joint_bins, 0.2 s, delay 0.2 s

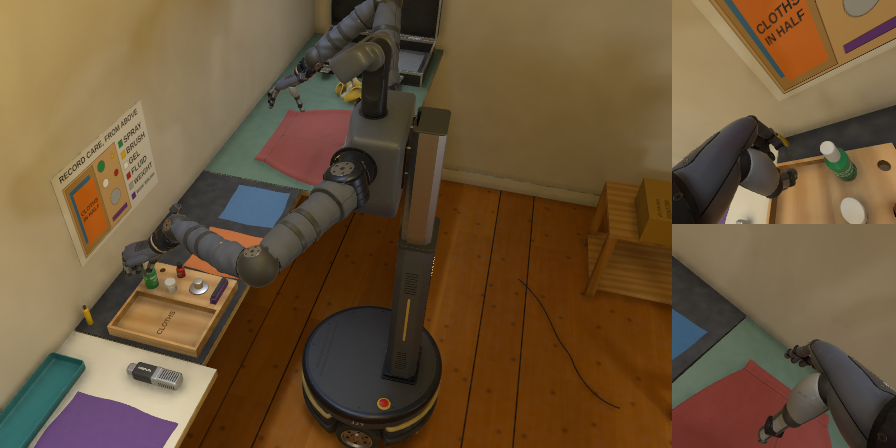R joints -4 132 -25 123 83 -13 46, 440 -424 235, 0 0 -100, 100 0 0, 96, tips 15 -12 123, 21 106 124, 4 106 125, -13 107 122, -28 104 102. L joints 77 69 -90 100 41 -50 69, 609 402 150, 17 0 -98, -94 -29 -17, 11, tips 15 -29 124, 15 -65 125, 6 -44 74, -10 -40 66, -22 -39 59. Torso joints 719. Base. Camera -189 1435 1343, 17 -74 -65, -97 -24 1

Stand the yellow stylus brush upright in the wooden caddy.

128 128 128 128 128 128 128 255 128 128 128 128 128 128 128 128 128 128 128 128 128 128 128 125 117 132 110 120 122 145 38 128 128 128 128 128 128 128 128 128 128 128 128 128 128 128 128 128 128 128
